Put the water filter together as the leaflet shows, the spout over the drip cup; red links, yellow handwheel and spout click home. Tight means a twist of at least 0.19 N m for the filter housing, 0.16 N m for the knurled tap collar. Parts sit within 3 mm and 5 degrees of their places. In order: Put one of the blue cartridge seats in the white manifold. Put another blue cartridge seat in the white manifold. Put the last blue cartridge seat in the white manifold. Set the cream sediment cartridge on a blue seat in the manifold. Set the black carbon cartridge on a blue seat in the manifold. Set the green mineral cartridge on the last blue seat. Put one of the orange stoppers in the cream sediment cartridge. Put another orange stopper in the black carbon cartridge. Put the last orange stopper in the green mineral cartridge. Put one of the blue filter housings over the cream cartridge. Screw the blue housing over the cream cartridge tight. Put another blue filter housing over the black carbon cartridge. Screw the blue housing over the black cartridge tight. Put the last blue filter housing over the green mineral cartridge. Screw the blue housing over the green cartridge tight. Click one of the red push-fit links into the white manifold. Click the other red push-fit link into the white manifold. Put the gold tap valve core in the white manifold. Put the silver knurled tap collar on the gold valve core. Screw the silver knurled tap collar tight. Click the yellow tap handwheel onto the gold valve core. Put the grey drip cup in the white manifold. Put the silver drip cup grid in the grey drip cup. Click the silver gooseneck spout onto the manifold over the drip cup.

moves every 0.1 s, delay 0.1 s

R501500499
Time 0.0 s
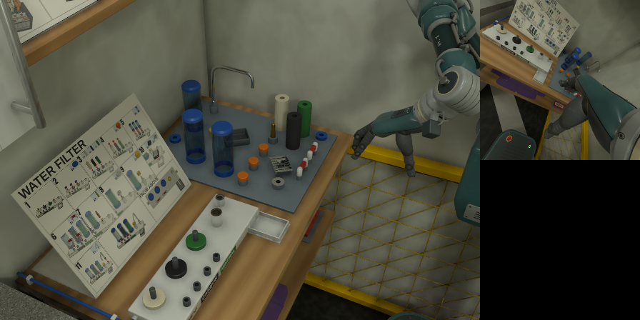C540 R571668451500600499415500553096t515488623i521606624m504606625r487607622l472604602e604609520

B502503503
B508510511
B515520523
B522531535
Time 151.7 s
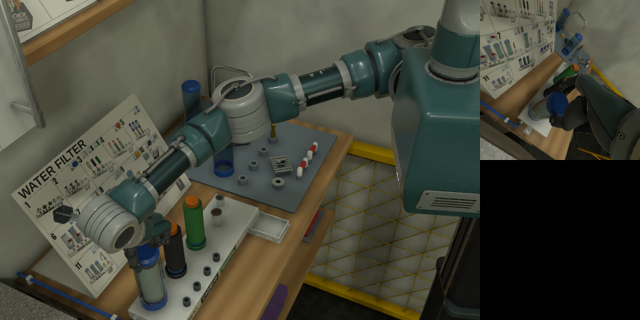C540 R450693414500600500530500595051t514514624i524581625m506580625r490543556l478542551e499631446

R501499499500493500500t500499500i500502500m500502500
R502499499500487499500t500498500i500502500m500502500
R502499500500471499500t500494500i500504500m500504500r500500501l500500501e496491520
R502499500500456500500t500493500i500506500m501507500r500498503
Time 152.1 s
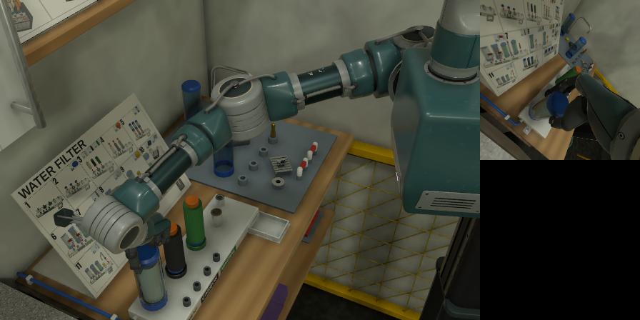C540 R450693413500600500515500599057t514512624i524584625m505583625r490543556l478542551e498630451

R502499501500448500500t501495500i500504500m501505500r500497504l501498505e497494540
R502499500500447500500i500501500m501502500r500498507l501499503
R502500500500447500500l501497504
R501499500500447500500m500499500r500500504l501498503e503485543
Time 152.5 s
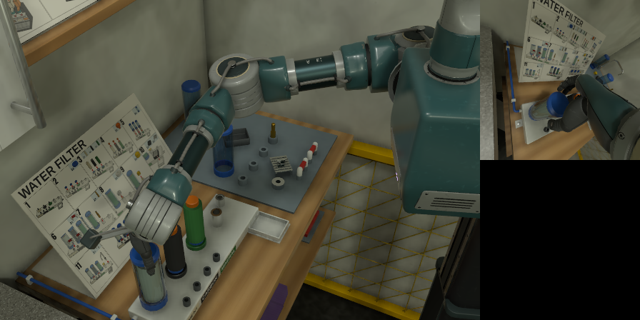C540 R450693413500600500444500583068t515506624i524588625m506589625r490540562l478540555e498626469

R501499500500447500500r500500502
R501499499500447500500r500500502e509485545
R501500499499447500500l500501501
R500499499499447500500e512489538
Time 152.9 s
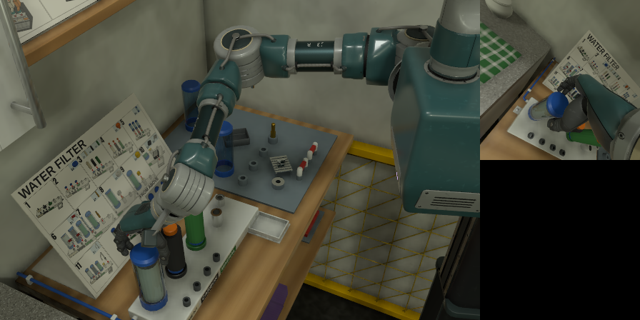C540 R450693414500600501404500529067t515506624i524588625m506588625r490540565l479538558e500621482

R501500500499449500500l500501501
R500499499499451500500e509485523
R500500499499458500500
R499498499499467500500
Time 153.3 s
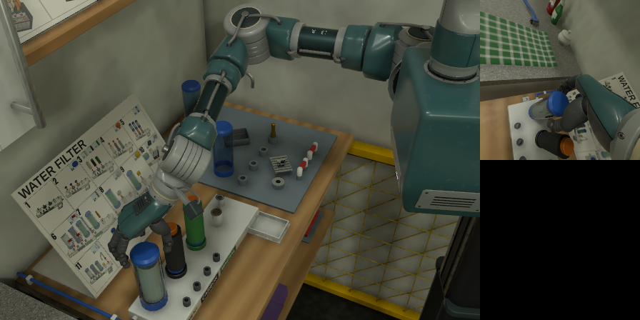C540 R450694414501600501410501456067t515506624i524588625m506588625r490540566l479539559e504616496

R499499499499471500500
R499499499499472500500
R499499499499472501500
R500500499500471501500e502530502
